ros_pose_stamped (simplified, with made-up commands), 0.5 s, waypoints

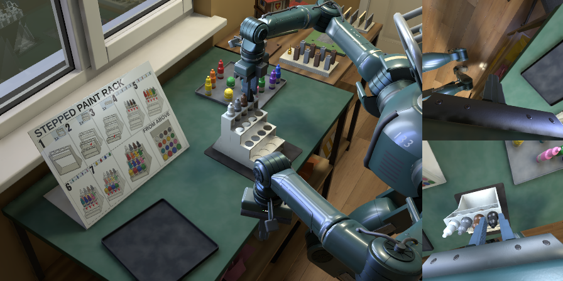R 425 -321 935, 0 1 -100, -65 -76 -1, 26. L 429 163 883, 0 0 -100, 96 -27 0, 0. Base. Camera 564 838 1766, -1 -75 -66, -100 2 0
right_pose: {position: {x: 0.4249, y: -0.3210, z: 0.9350}, orientation: {x: -0.937, y: 0.349, z: 0.000, w: 0.003}}
right_gripper: {position: 0.0264}
left_pose: {position: {x: 0.4288, y: 0.1634, z: 0.8831}, orientation: {x: 0.798, y: 0.603, z: 0.001, w: 0.001}}
left_gripper: {position: 0.0000}
base: {forward: 0.0000, left: 0.0000, turn_left: 0.000}

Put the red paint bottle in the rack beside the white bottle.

right_pose: {position: {x: 0.4245, y: -0.3220, z: 0.9589}, orientation: {x: -0.936, y: 0.353, z: -0.002, w: 0.005}}
right_gripper: {position: 0.0225}
left_pose: {position: {x: 0.4286, y: 0.1628, z: 0.8828}, orientation: {x: 0.801, y: 0.599, z: 0.002, w: 0.000}}
base: {forward: -0.0001, left: 0.0000, turn_left: 0.000}
